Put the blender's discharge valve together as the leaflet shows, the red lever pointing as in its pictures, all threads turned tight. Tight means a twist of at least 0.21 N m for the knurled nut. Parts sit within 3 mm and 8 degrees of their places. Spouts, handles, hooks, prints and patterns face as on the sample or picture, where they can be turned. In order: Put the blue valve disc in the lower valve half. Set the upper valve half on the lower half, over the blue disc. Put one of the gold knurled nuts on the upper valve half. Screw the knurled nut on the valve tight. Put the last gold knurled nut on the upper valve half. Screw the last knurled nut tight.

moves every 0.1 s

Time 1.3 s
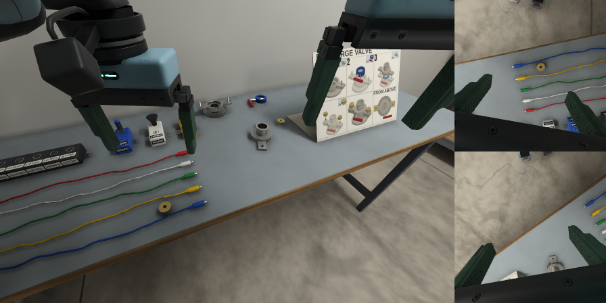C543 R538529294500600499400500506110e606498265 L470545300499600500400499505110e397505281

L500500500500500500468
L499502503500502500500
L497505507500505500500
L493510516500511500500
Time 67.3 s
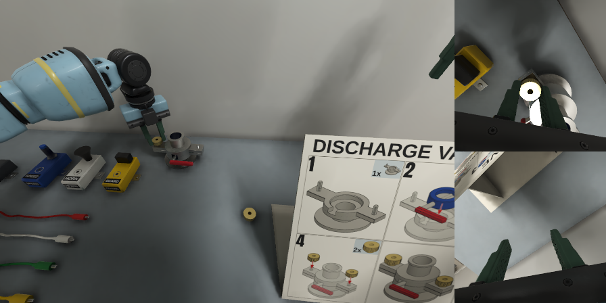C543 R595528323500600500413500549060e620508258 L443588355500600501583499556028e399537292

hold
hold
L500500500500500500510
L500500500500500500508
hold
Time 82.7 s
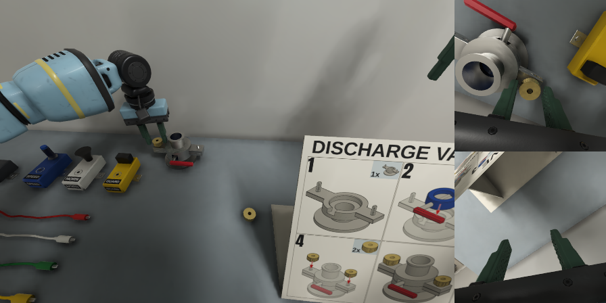C543 R595528323500600500413500549060e620508258 L443589355501600500403501474036e399537292

L500500500499449500500
L500500499499449500500
L500499500500449500500e500495499
L500500500499449500500
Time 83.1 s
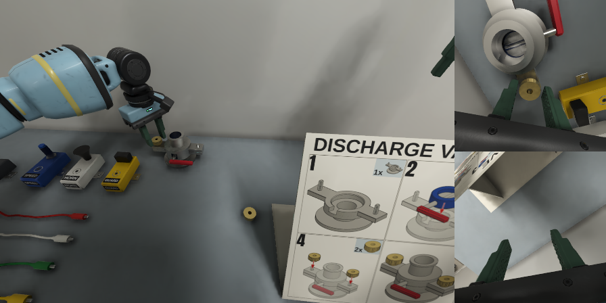C543 R595528323500600500413500549060e620507258 L443588355500600500447500415036e399535292

L500500500499451499500
L500502500499456499500
L500499501500463500500
L500500500500478500500e500496500
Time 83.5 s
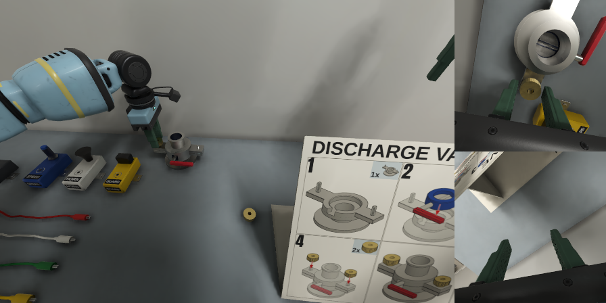C543 R595529323500600500413500549060e620508258 L443589356501600500509500400036e399536292

hold
hold
L500499500500500500482
hold
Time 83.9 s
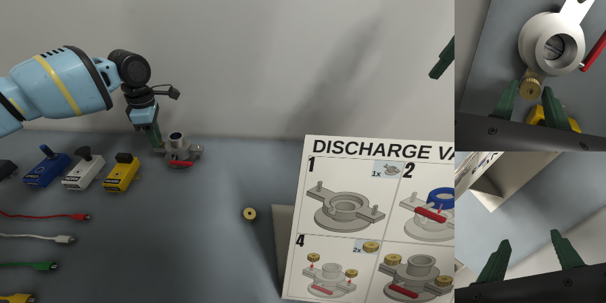C543 R595528323500600500413500549060e620508258 L443589355501600501516500401034e399534292

hold
hold
L500500500500503500500
L500500500500515500500
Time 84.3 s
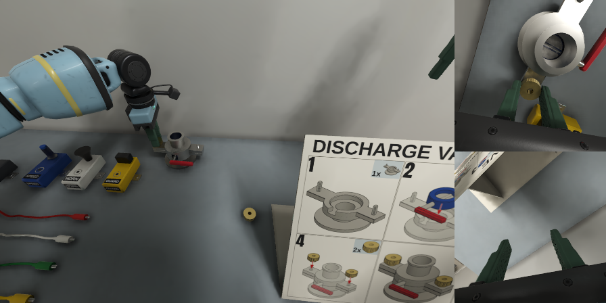C543 R595528323500600500413500549060e620508258 L443589355501600500512500401029e399534292

L500500500501529500500
L500500500501541501500
L500500500501548501500
L500500500501551500500e500498500
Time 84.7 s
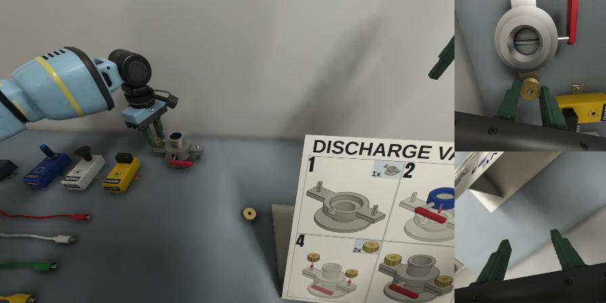C543 R595528323500600500413500549060e620508258 L443589355500600500452500412029e399536292

L500500500501552500500
L500500500502553500500
L500500500502553500500
L500500499501552500500e499501500
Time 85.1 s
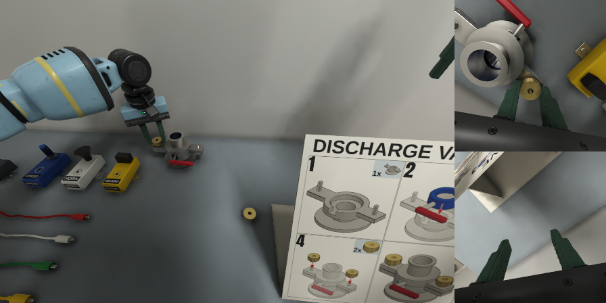C543 R595528323500600500413500549060e620507258 L443588355500600501404500471029e399536292

L500500499501552500500
L500500499501552500500
L500500499500552500500e500501500
L500500499500552500500
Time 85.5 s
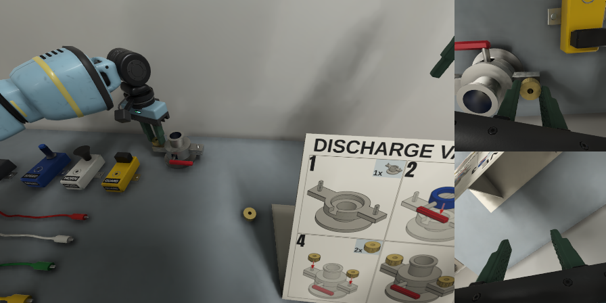C543 R595527323500600500413500549060e620507258 L443588355501600501411500545029e399536292

L500500500501553501500e500498499
L499500500501553501500
L499500500501551501500
L499500500501547501500
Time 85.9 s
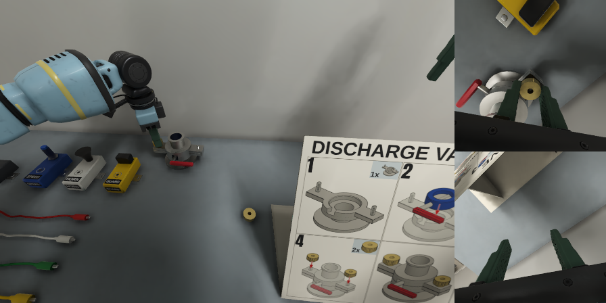C543 R595529323500600500413500549060e620508258 L443589356501600500467500594029e399537292

L499500500501542501500e499498499
L499500500501535500500
L499500500501528500500
L499500500501522501500
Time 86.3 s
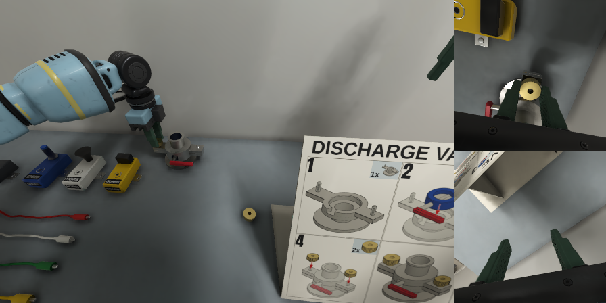C543 R595529323500600500413500549060e620508258 L443589355501600500514500599029e399537292

L499500500501518501500
L500500500501515500500
L500500500500512500500
L500500500500508500500
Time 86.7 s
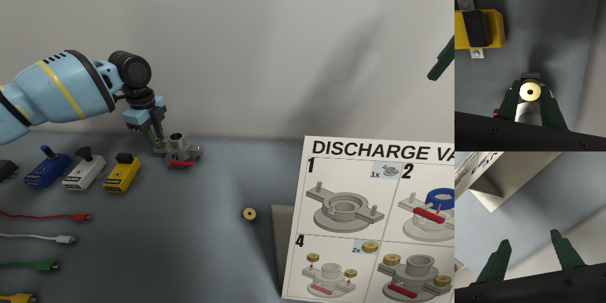C543 R595529323500600500413500549060e620508258 L443589356500600500533499594028e399538292

hold
hold
L500500500500506500500
L500500500500511500500
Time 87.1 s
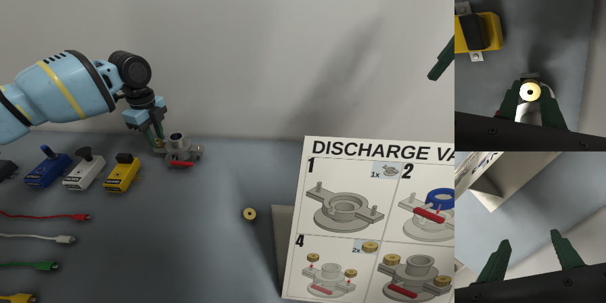C543 R595529323500600500413500549060e620508258 L443589356500600500539500592028e399538292

L501500500501513500500
L501500499501514500500
L500500499500514500500
L500500499500513500500
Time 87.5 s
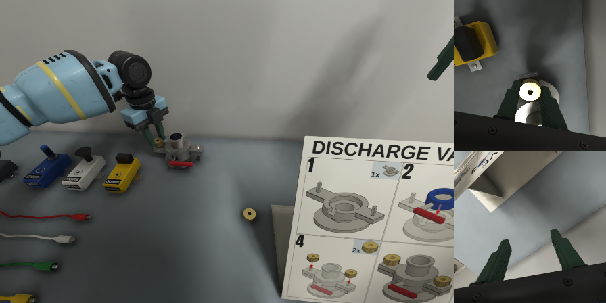C543 R595529323500600500413500549060e620508258 L443589356501600501555499584029e399538292

L500500499500509500500
hold
hold
L500500499500501500511
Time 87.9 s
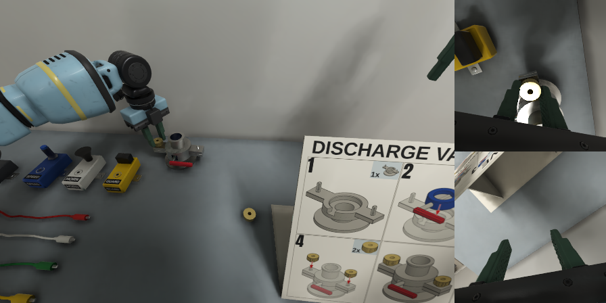C543 R595529323500600500413500549060e620508258 L443589356501600501559499581029e399538292

hold
hold
hold
L500499500
L500495500e500494500
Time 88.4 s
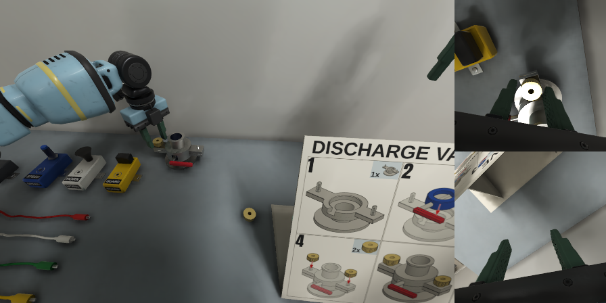C543 R595529323500600500413500549060e620508258 L443589355501600501560499580040e399538292

L500489500
L501481498
L505475496
L513475490499498500500
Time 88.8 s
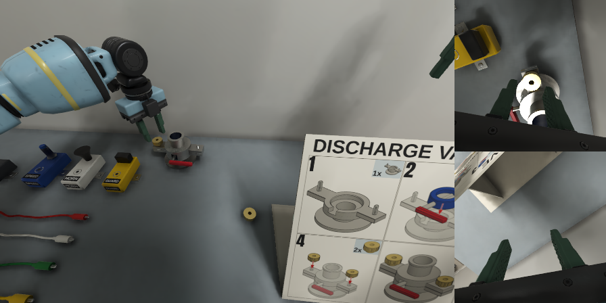C543 R595528323500600500413500549060e620507258 L444581354501600501560499580040e399534292

L521479483499497500512
L530486476500496500500
L537494470499495500500e504494502
L541498467499495499500e508493502
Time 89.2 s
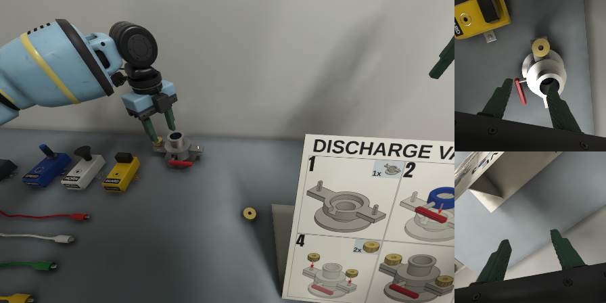C543 R595528323500600500413500549060e620508258 L456575345501600500555499584052e401531292

L542499466499495499500
L543501465499495499500
L543500466499495499500
L543500466499495499500
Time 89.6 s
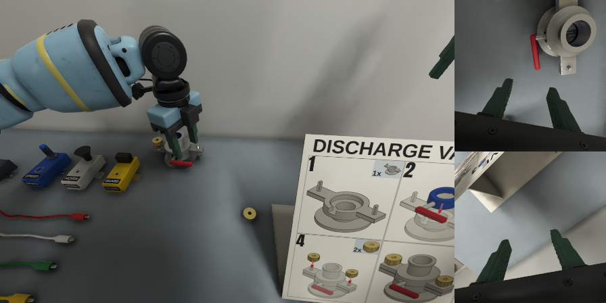C543 R595528323500600500413500549060e620507258 L474575331502600500548499588052e406529294

L543500466499494499500e523496507
L543500465499494499500e527494507
L542500466499495499500e527495506
L542501466499495499500e531496506
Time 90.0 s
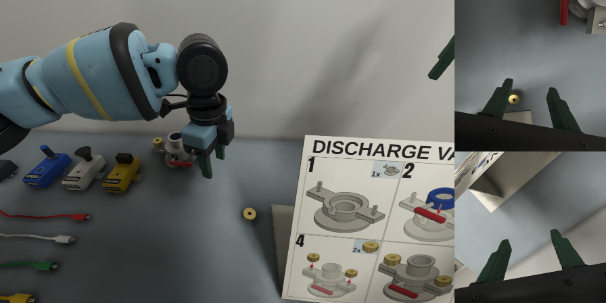C543 R595528323500600500413500549060e620508258 L493575316503600500541499591052e417527297

L540502468499495500500e531498505
L535509472499495499500e530500504
L528519477499496499500
L518524486
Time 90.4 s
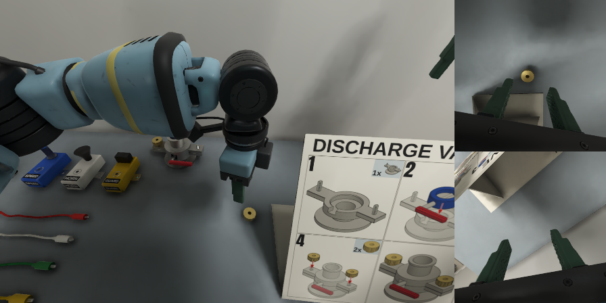C543 R595528323500600500413500549060e619507258 L508579304504600499534500594052e429527299

L510527492500499500500
L504524497
L501517499
L500508500
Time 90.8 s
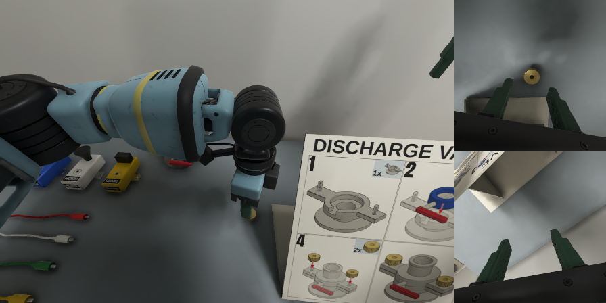C543 R595528323500600500413500549060e620507258 L511588302504600499533500594052e432533300

L500502500
hold
hold
L500503501
L500507501
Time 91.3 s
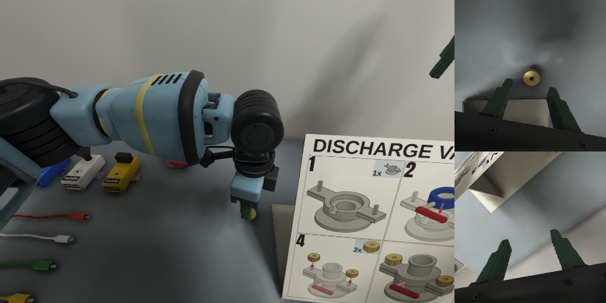C543 R595528323500600500413500549060e620507258 L511590302504600499533500594052e432533300

L500513501
L500517501
L500520501
L501521502e500508500
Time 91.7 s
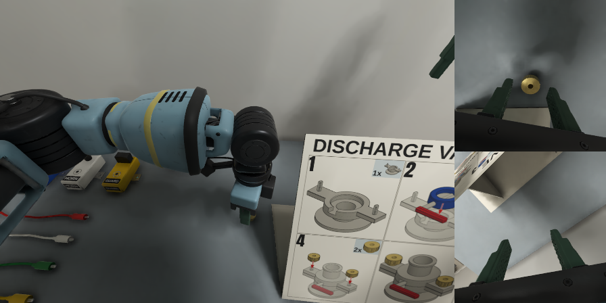C543 R595528323500600500413500549060e620507258 L511598302504600499533500594052e432537300

L501518501
L500513501
L500508500
L500503501
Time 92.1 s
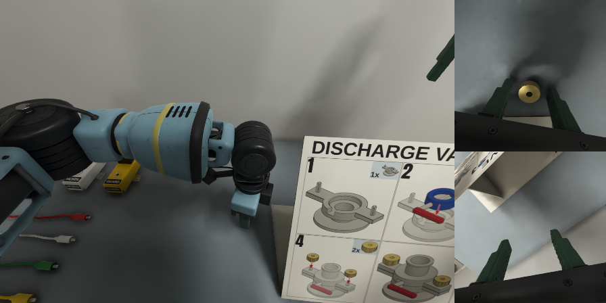C543 R595529323500600500413500549060e620508258 L511603303504600499534500594052e432541300

L500502500
hold
hold
L500500500500500500467
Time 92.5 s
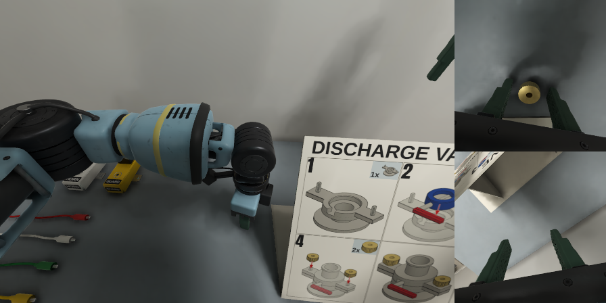C543 R595529323500600500413500549060e620508258 L511604303504600499534500594051e433541300

hold
hold
hold
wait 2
L499495500500499500500
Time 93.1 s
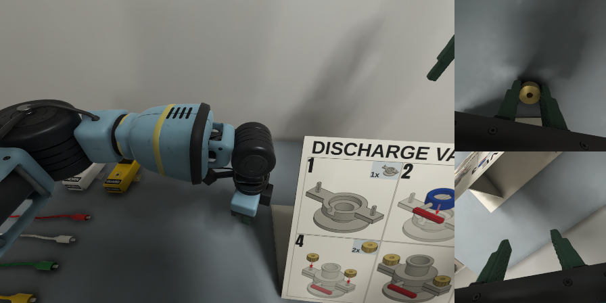C543 R595529323500600500413500549060e620508258 L511604303504600499534500594028e433541300

L499490501499497500500
L497485504499491500500
L495481508499483500500
L491477513499472501500
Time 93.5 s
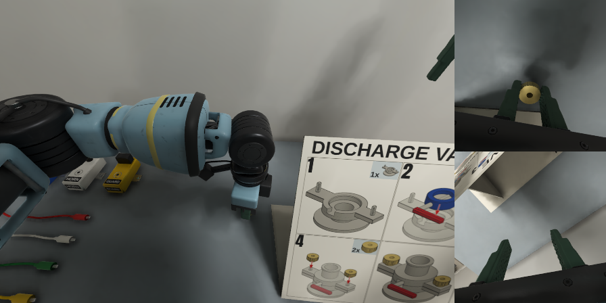C543 R595529323500600500413500549060e620508258 L510598305504600499520501598028e431538300

L487475517499463501500e489482498
L485476521498456501500e490482498
L484477522498453502500e491485498
L484480523498451502500e490487497
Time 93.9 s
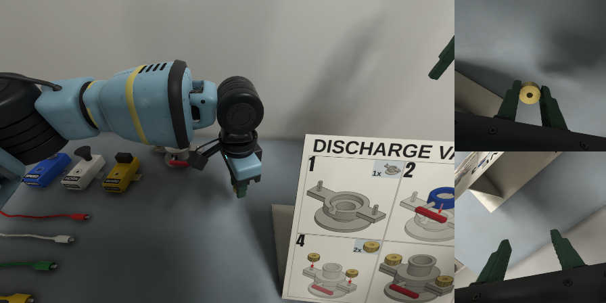C543 R595528323500600500413500549060e620507258 L503587313503600499460502591028e427530299

L485480523499450501500e491487497
L484485523499450501500e491490497
L484491523498450501500e492491497
L484495523498450501500
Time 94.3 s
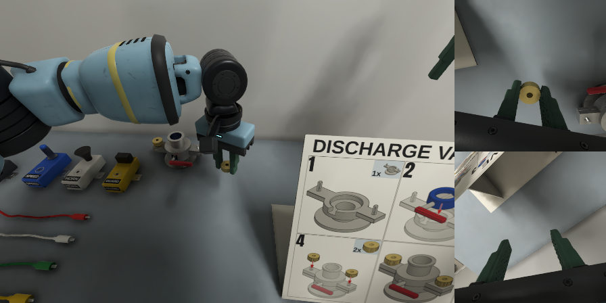C543 R595528323500600500413500549060e620508258 L497581323502600499408503540028e423526298

L484496523499450501500
L483499522499450501500
L484500523499450501500e496494498
L484500523499450501500
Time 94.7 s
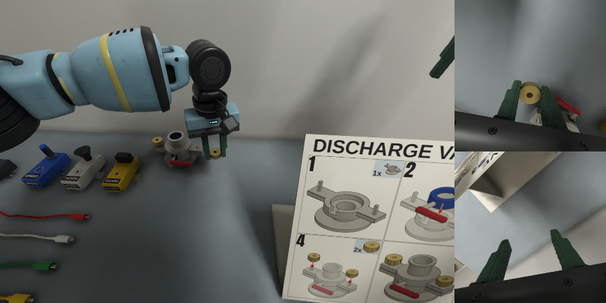C543 R595528323500600500413500549060e620507258 L489580332502600499405501467028e421524297

L484500523500450501500
L484501522500450501500
L484500523499450501500e500497499
L484500523499450501500e504495500
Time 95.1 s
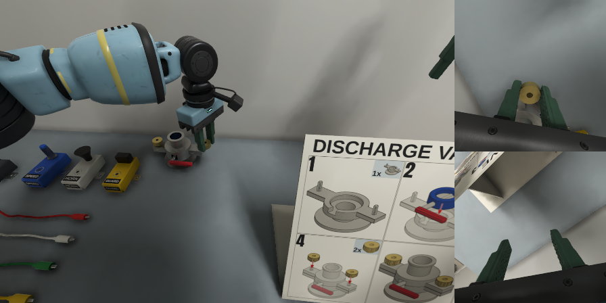C543 R595528323500600500413500549060e620508258 L482580342501600500453500412028e420524297

L485500522500452501500
L486500520500457501500
L489499516500464500500
L492500511500474500500
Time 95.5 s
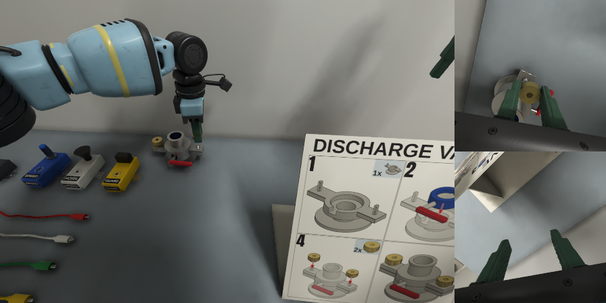C543 R595527323500600500413500549060e620507258 L476579350500600500515500401028e421523297

L495500507500484501500
L498500503500493501500
L500500501500498500500
hold
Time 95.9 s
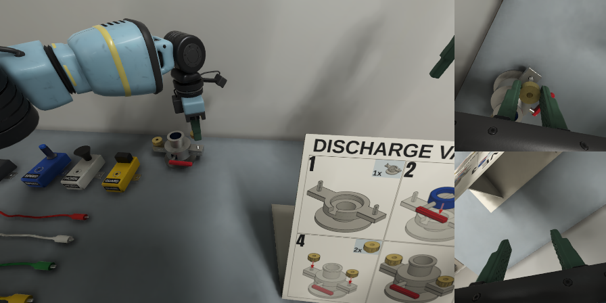C543 R595528323500600500413500549060e620507258 L475580352500600500529500404028e422523297

hold
L500501499
L500503499
L500507499
